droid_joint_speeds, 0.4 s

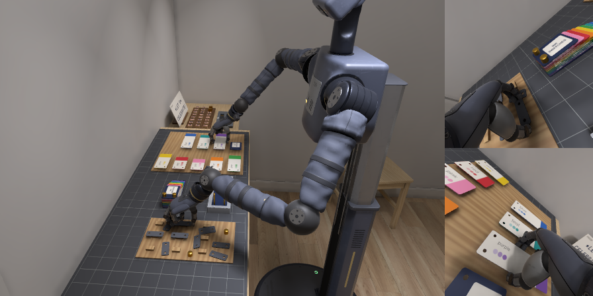R joints 59 79 -106 95 22 -18 74, 450 -469 29, 0 0 -100, 100 -4 0, 55, tips 15 12 125, 24 82 125, 6 82 125, -10 41 60, -21 41 55. L joints 23 29 -41 93 13 -63 40, 557 177 30, 0 0 -100, -100 4 0, 55, tips 15 -12 125, 24 -82 125, 6 -82 125, -10 -41 61, -21 -40 55. Torso joints 875. Base. Camera 390 1066 802, 3 -88 -47, -100 -3 0

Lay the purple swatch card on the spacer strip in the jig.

[0.13, 0.08, -0.05, 0.10, 0.21, -0.05, -0.21, 0.58, 0.000, 0.000, 0.000, 0.000, 0.000, 0.000, 0.000, 0.000, 0.000, 0.000, 0.000, 0.000, 0.000, 0.000, 0.000, 0.02, 0.03, 0.03, 0.10, 0.04, -0.10, -0.01, 0.58, 0.000, 0.000, 0.000, 0.000, 0.000, 0.000, 0.000, 0.000, 0.000, 0.000, 0.000, 0.000, 0.000, 0.000, 0.000, 0.000, 0.000, 0.000, 0.000]
